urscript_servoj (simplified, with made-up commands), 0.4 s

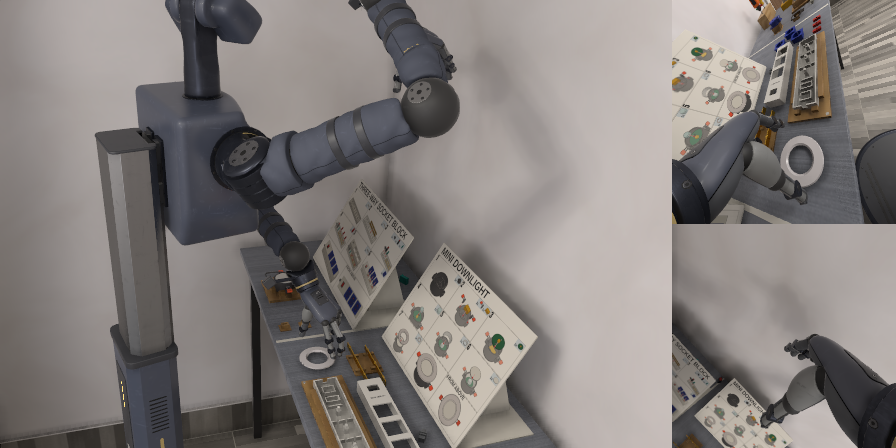R joints 126 43 -76 109 -94 97 -118, 475 -145 695, 15 1 -99, 99 6 15, 96, tips 15 -12 123, 21 106 124, 4 106 125, -13 107 122, -28 104 102. L joints 36 19 -96 101 20 -44 23, 283 -92 54, 0 -1 -100, -28 96 -1, 96, tips 15 12 123, 24 -104 125, 6 -107 125, -10 -40 66, -21 -39 59. Torso joints 858. Base. Camera -387 -1243 1006, 47 77 -43, 86 -51 4
right: servoj([2.1925, 0.7521, -1.3200, 1.9022, -1.6336, 1.6938, -2.0555])
right: rq_move(0)
right: set_thumb([0.015, -0.012, 0.123])
right: set_index([0.021, 0.106, 0.124])
right: set_middle([0.004, 0.106, 0.125])
right: set_ring([-0.013, 0.107, 0.122])
right: set_little([-0.028, 0.104, 0.102])
left: servoj([0.6341, 0.3368, -1.6836, 1.7579, 0.3570, -0.7688, 0.4070])
left: rq_move(0)
left: set_thumb([0.015, 0.012, 0.123])
left: set_index([0.024, -0.104, 0.125])
left: set_middle([0.006, -0.107, 0.125])
left: set_ring([-0.010, -0.040, 0.066])
left: set_little([-0.021, -0.039, 0.059])
set_torso([0.858])
set_base([0.000, 0.000, 0.0000])

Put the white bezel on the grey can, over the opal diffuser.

right: servoj([2.1926, 0.7516, -1.3202, 1.9028, -1.6337, 1.6940, -2.0545])
left: servoj([0.6089, 0.3206, -1.7127, 1.6567, 0.3253, -0.6800, 0.4141])
left: set_index([0.024, -0.105, 0.125])
left: set_middle([0.006, -0.106, 0.125])
left: set_ring([-0.010, -0.040, 0.065])
set_base([0.000, 0.000, 0.0001])
